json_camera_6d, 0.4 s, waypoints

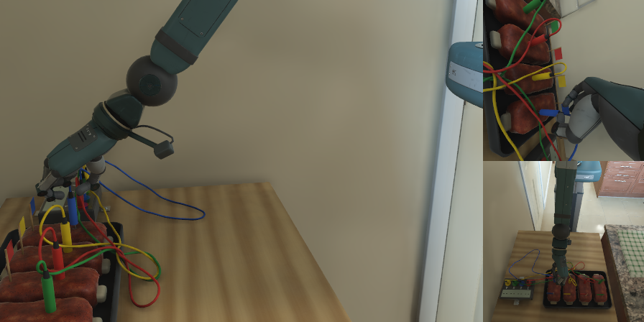R -278 57 877, -30 70 65, -80 20 -57, 8, tips 18 30 107, 18 63 107, 6 43 76. Base. Camera 444, 0 -95 -32
{"arm": {"position": [-0.278, 0.057, 0.877], "rotation": [0.525, 0.692, -0.496, -0.797, 0.195, -0.572], "gripper": 0.008, "thumb": [0.018, 0.030, 0.107], "index": [0.018, 0.063, 0.107], "middle": [0.006, 0.043, 0.076]}, "base": [0.000, 0.000, 0.000]}

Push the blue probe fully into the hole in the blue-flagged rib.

{"arm": {"position": [-0.277, 0.055, 0.877], "rotation": [0.501, 0.653, -0.568, -0.833, 0.184, -0.522], "gripper": 0.006, "thumb": [0.018, 0.031, 0.106], "index": [0.018, 0.063, 0.108], "middle": [0.006, 0.043, 0.075]}, "base": [0.000, 0.000, 0.000]}
